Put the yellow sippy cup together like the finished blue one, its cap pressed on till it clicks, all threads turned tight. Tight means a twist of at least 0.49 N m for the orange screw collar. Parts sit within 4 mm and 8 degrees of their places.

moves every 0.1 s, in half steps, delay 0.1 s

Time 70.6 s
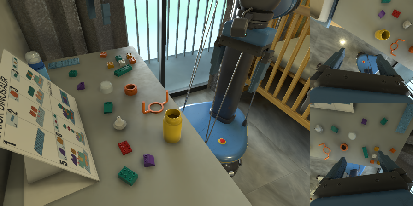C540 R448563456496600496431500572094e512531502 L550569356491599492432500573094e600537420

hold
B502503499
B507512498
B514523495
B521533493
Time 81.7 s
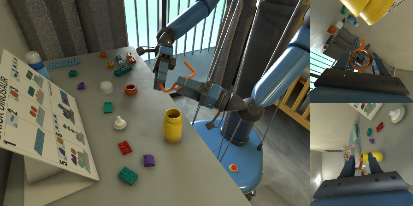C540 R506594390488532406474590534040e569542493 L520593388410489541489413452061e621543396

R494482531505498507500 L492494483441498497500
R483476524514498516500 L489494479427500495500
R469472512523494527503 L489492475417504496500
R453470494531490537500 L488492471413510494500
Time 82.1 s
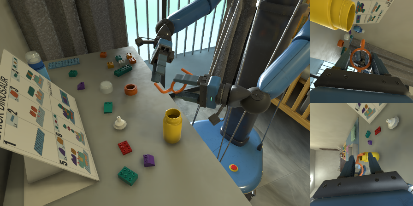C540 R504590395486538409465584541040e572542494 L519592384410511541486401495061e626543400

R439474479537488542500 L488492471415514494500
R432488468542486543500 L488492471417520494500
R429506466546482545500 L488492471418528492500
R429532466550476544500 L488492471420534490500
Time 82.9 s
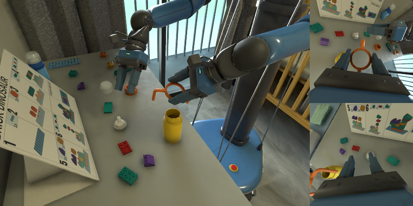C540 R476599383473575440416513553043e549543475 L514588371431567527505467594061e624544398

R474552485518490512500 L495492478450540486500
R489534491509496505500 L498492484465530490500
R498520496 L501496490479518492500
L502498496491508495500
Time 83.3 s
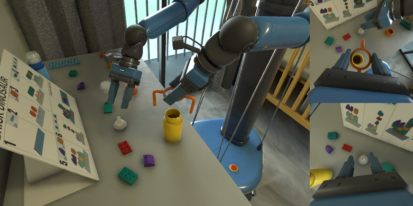C540 R470609379471580447413500548046e541541466 L513586367444581519530498595061e617543394

L500498500
R500500500 L500500502500500500500
hold
R500500500500500500497 L500500500
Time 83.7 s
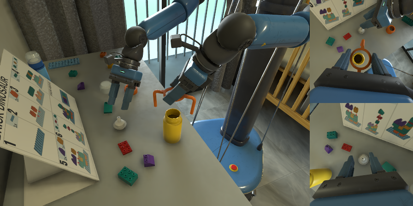C540 R470610379471580447413500549046e541540466 L513586367446582518532500595061e615543394

R500506500500500500497 L500506500
R498514498 L500516500
R495526495 L500530500502502500500
R495538491500500500488 L500540498
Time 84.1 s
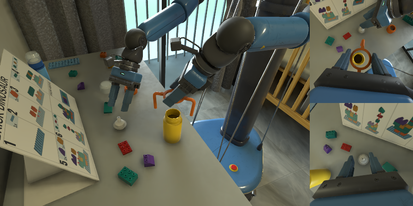C540 R470612379471580447413500549043e540540465 L513589367446582519532500595061e615543394

R495544489 L502548498504500498500
R495542491 L502548500
R497532494 L500542500
R498518496 L500534500
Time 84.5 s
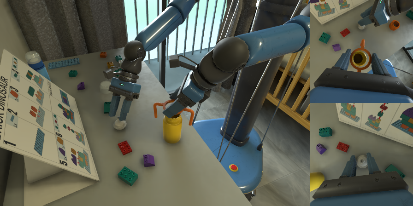C540 R469621377471580447413500549033e535538460 L513599366447582521533497594061e614543393

R500508498 L500528500
L500522500
L500520500
L502520502
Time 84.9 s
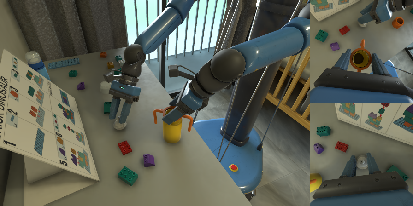C540 R469623377471580447413500549033e534537458 L513605366447582521533497594061e613543392

L500518500
L500516500
L502512502
R498500500500500500476 L504514503502500498515
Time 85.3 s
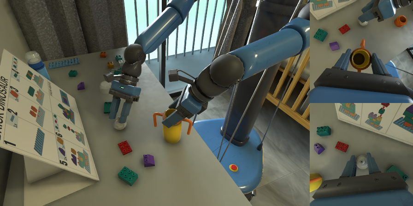C540 R469623377471580447413500549033e534537458 L513608366446582520533499595061e613543392

hold
hold
hold
R500500498
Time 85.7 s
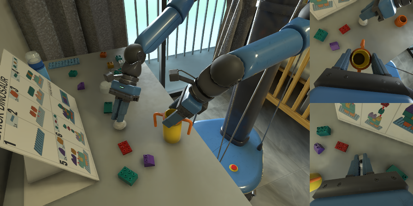C540 R469623377471580447413500549013e533537458 L513609366446582520533499595066e613543392

hold
R502498500500500500497 L500496500
R502492502500498500497 L500488502
R504480502500498500497 L500476500
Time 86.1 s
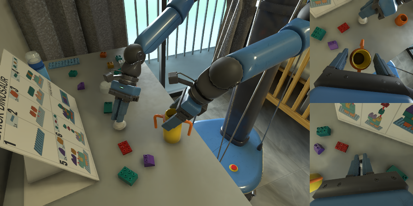C540 R469622377471580447412500548013e534537459 L513609366447582521533497595076e613543392

R512464499500498500505 L504462500500500502500
R526448497500494500500 L508452499503500506503
R544434499500490500500 L517458494506500515500
R558426497500486500500 L531472490507500525506
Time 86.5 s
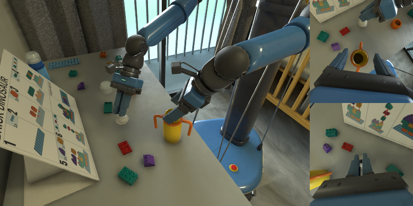C540 R473614376473580446411500545012e538539462 L514601366444580522533497594076e615543393

R574426495500482500500 L547494486511500539500
R588430495500480500500 L556514481516500548504
R596440494500478500500 L558530479516498548500
R596452492500476500500 L550538480512498547500
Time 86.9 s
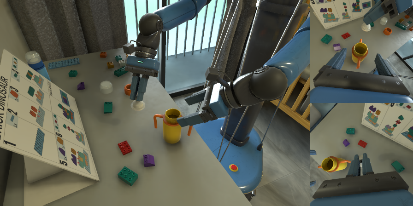C540 R490598376480580444406500533012e548542471 L525601363423557528533498594086e624544399

R590466493500476498500 L531544488509498537500
R578478495498480498500 L511546495507498525500
R554488495498486498500 L494546501504500514500
R534494498500492500500 L487544506
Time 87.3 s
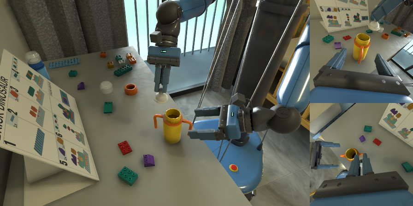C540 R508591375489580441402500518012e554543478 L531611360411535530532500595086e622543396

R516496498500496500500 L487532506
L490520503
L496510502
hold
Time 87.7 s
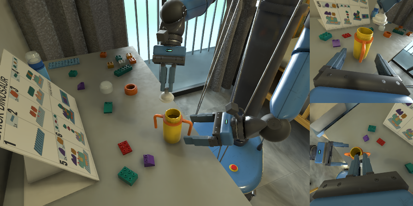C540 R511590375491580440401500515012e555543480 L528617361411534531533500595086e617543390

hold
L500498500
hold
R503500492
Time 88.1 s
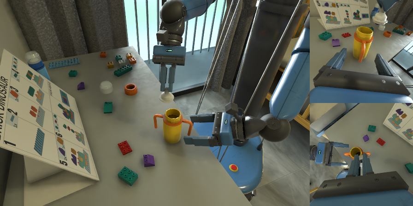C540 R511590375491580440401500515012e555543479 L528617361411534531533500595086e617543390

R508502483
R513504470
R515504460
R517506458
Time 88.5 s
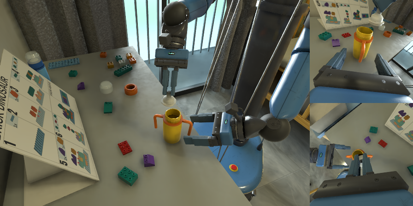C540 R514591368491580441401500516012e553543475 L528617361411534531533500595086e617543390

R514510464
R509512477
R505514489
R502516498
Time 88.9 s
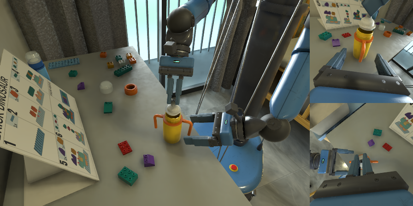C540 R516594363491580441401500515012e552543472 L528617361411534531533500595086e617543390

R500514500
R500510500
R500504500500500500518
R500502500
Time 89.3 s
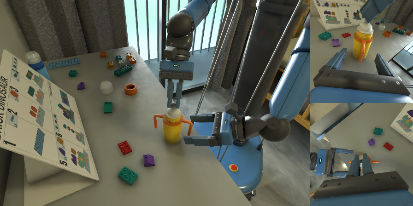C540 R516596363491580440401500515012e552543471 L528617361411534531533500595086e617543390

hold
hold
hold
hold
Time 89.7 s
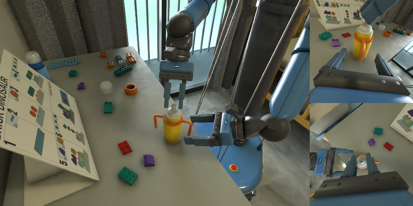C540 R516597363491580441401500515030e552543471 L528617361411534531533500595086e617543390

R500498500
R500490502
R498480504500498502503
R492476517505488507500
R482478532512474515511
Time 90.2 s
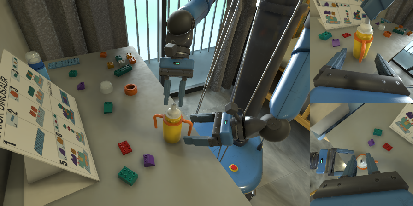C540 R515594363491580441401499514030e552543472 L528617361411534531533500595086e617543390

R468492554519456524500
R457508574524440533509
R448522587529428539500
R443532596531420539509
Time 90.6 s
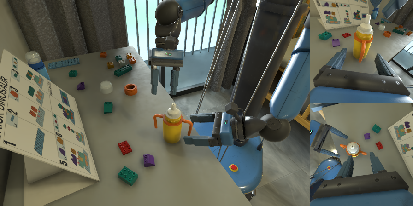C540 R508593377494587451405479475050e552543474 L528617361411534531533500595086e617543390

R442536600532414534500
R442538602532412532510
R440536600532410528500
R440536602531408522509
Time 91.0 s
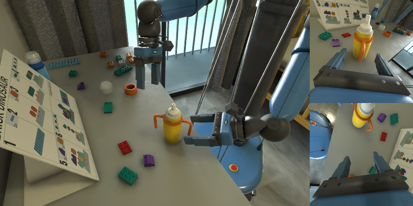C540 R493602401497596471456473414069e550543476 L528617361411534531533500595086e617543390

R442536600530408518500
R441536598530408514507
R447538591527414509500
R453542580523426505503
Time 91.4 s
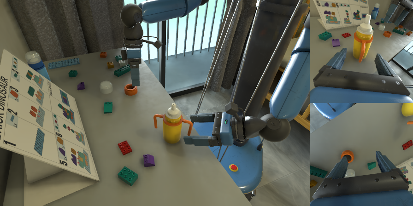C540 R482609420500599489516489402085e547543475 L528617361411534531533500595086e617543390

R465542559517446504500
R476540537512464503500
R488532520506482501500
R497522506502494500500
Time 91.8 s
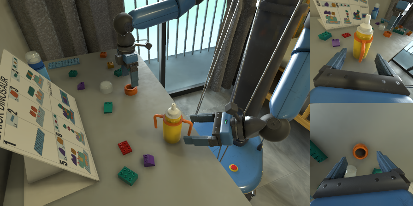C540 R475618432500600500551499414088e542542473 L528617361411534531533500595086e617543390

hold
R500502498
hold
hold
R500504500500500500497 L494500501
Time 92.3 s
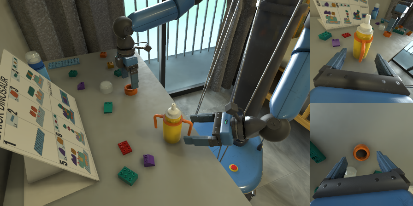C540 R475620432501600500552500414088e540541473 L528617361411534531533500595086e617543390

R500512500500500500493 L488502503500500500497
R500524500 L479502507
R500534500500500502488 L471502510
R502536500 L465504512
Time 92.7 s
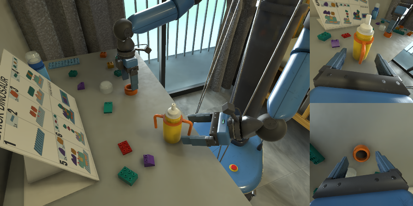C540 R475623432500600500552500414081e540541472 L525618362411534531532500595086e615543389

R502534500500500500500 L460504515
R500526500 L461504513500500500494
R500516500 L469504512500500500493
R500508500 L479502507
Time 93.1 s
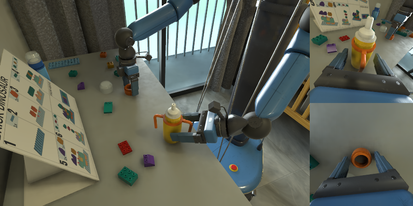C540 R475630432500600500552500414076e537541471 L517619365411534531532500595077e610542386

R502502500500500500476 L488502503500500500474
L494500503
hold
hold
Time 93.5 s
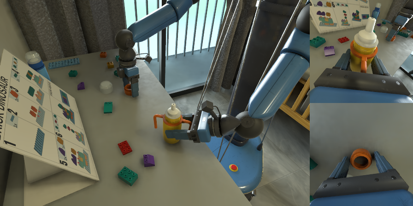C540 R475631432500600500552500414066e537540470 L514619366411534531533500595059e607541384

hold
hold
R500498502
R500490500
R502478498500496500500
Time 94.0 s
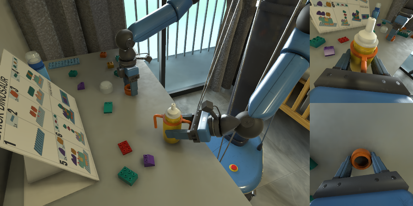C540 R475631432500600500552500414057e537540471 L514619366411534531533500595059e608541384

R508464487500480500500
R515452476500462500500
R523444461500440500500
R532442448500420500500
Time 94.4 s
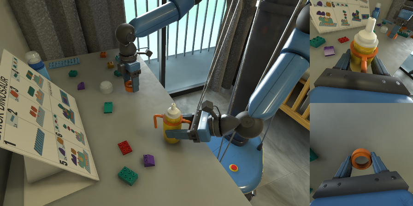C540 R478622428500600500569500427057e541541472 L514619366411534531532500595059e608541384

R535442439500406500500
R538444435502400498500
R540446433500396498500
R540446433500396500500
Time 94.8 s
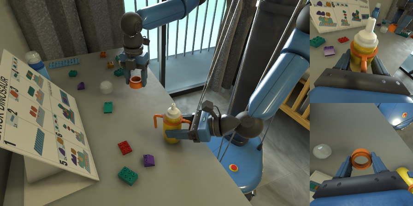C540 R485611416500600500598500481057e543541470 L514619366411534531533500595059e608541384

R540446435500396500500
R540446435500396500500
R540446433500396498500
R540446433500396498500
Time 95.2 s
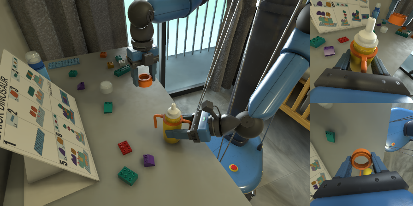C540 R494599402499600500582501557057e543541465 L514619366411534531533500595059e608541384

R540448433500396500500
R540454435500396500500
R540466435500396500500
R540482433500396500500
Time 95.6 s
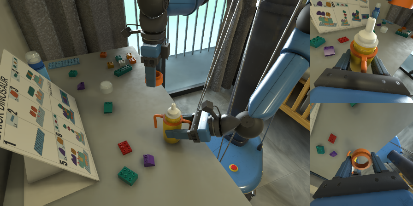C540 R504587385499600500506500600057e542537453 L514619366411534531533500595059e608541384

R540500435500396498500
R539514437500400498500
R532528446498414500500
R525538457498432500500
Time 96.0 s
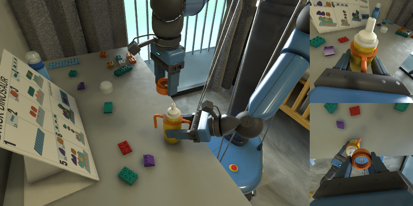C540 R512587372500600501442500581057e542534446 L514619366411534531533500595059e608541384

R517542472498454500500
R510540485500474500500
R505532495500490500500
R500520498
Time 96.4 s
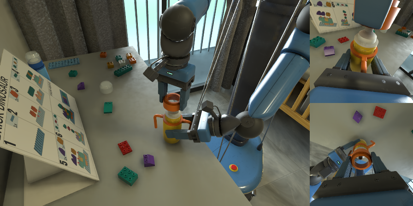C540 R516596365500600500416500554057e542532441 L514619366411534531533500595059e608541384

R500510500
hold
hold
hold
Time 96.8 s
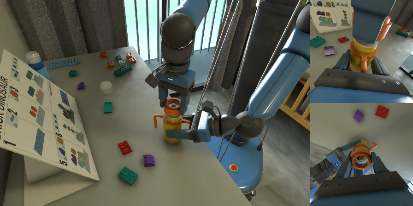C540 R516599365500600500415500553057e542531440 L514619366411534531532500595059e608541384

R500504500
R500508500
R500510500
R500514502
R500516502
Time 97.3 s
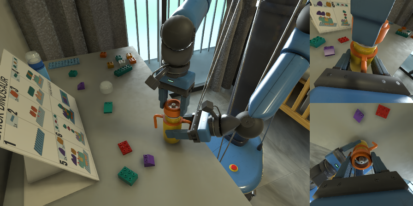C540 R516601365500600500415500553057e542531440 L514619366411534531533500595059e608541384

R500516500
R500512500
R500506500
R500504500
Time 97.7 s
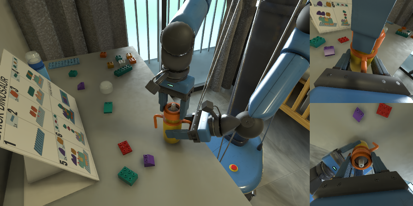C540 R516604365500600500415500553057e542531440 L514619366411534531533500595059e608541384

hold
hold
R500498500
hold
R500500500500498500500
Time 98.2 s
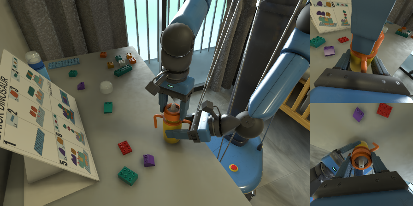C540 R516604365500600500415500553057e542531440 L514619366411534531533500595059e608541384

R500502500
R500504500
R500508500500516500500
R500508500500540500500
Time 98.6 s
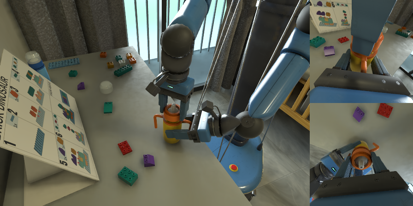C540 R516606365500600500418500557057e542531439 L514619366411534531533500595059e608541384

R500506500500564500500
R500504500500586500500
R500504500498598500500
R500504500500602500500
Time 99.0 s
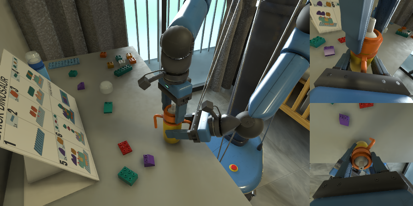C540 R516606365500600500455500589057e542531439 L514619366411534531533500595059e607541384

R500504500500602500500
R500504500500602500500
R500504500500604500500
R500504500500604500500
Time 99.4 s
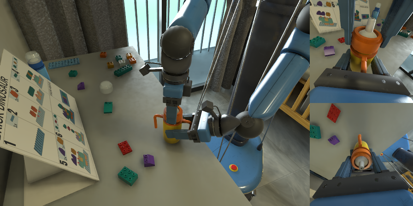C540 R516606365500600500530500595057e542531439 L514619366411534531533500595059e607541384

R500504500500602500500
R500504500500602500500
R500504500500602500500
R500504500500602500500
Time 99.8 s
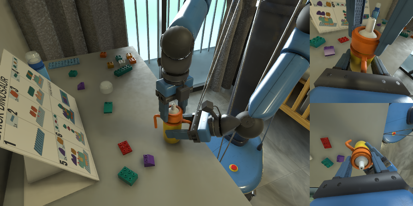C540 R516606365500600500588500547057e542531439 L514619366411534531533500595059e607541384

R500504500500602500500
R500504500500602500500
R500504500500604500500
R500504500500604500500
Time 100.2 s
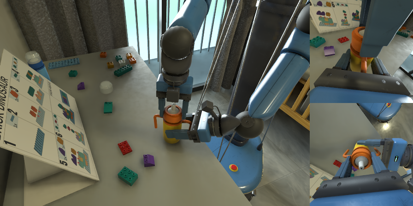C540 R516606365500600500596500472057e542531439 L514619366411534531533500595059e607541384

R500504500500602500500
R500504500500602500500
R500504500500602500500
R500504500500602500500
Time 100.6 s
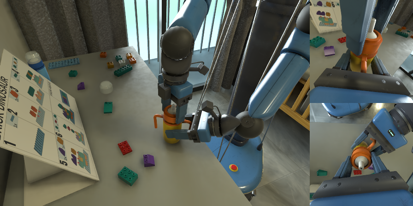C540 R516606365500600500549500413057e542531439 L514619366411534531533500595059e607541384

R500504500500602500500
R500504500500602500500
R500504500500602500500
R500504500500602500500
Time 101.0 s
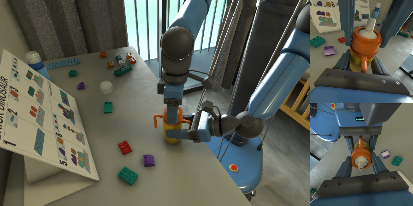C540 R516606365500600500474500403057e542531439 L514619366411534531533500595059e607541384

R500504500500604500500
R500504500500604500500
R500504500500602500500
R500504500500602500500
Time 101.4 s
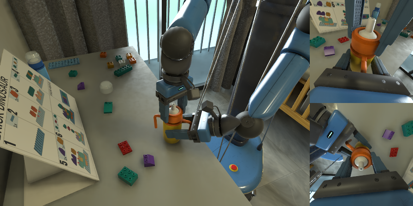C540 R516607365500600500414500449057e542531439 L514619366411534531533500595059e607541384

R500504500500592500500
R500504500500574500500
R500504500500548500500
hold
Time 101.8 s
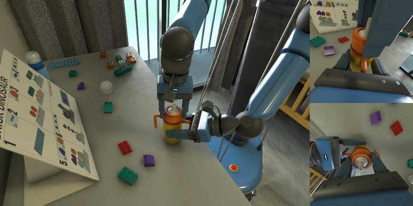C540 R516607365500600500400500508057e542531439 L514619366411534531533500595059e607541384

R500504500500504500500
hold
hold
R500504500500500500512
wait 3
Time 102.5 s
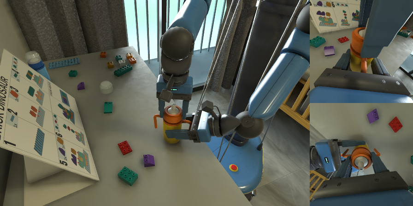C540 R516607365500600500401500513057e542531439 L514619366411534531532500595059e607541384

hold
hold
R500498502500490500500
R500498502500468500500
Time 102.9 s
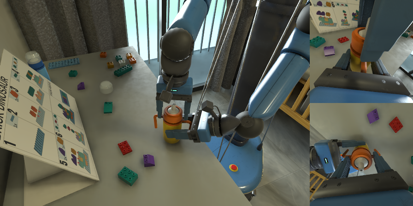C540 R516607365500600500401500512069e542531439 L514619366411534531533500595059e608541384

R500500500500442500500
R500500500500416500500
R500500500500400500500
R500500500500394500500
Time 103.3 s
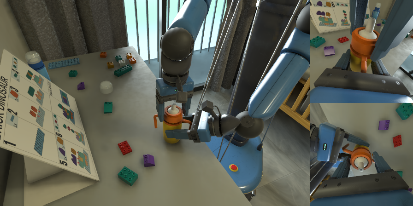C540 R516607365500600500407500462069e542531439 L514619366411534531533500595059e608541384

R500498500500392500500
R500498500500392500500
R500500502500394500500
R500500502500394500500
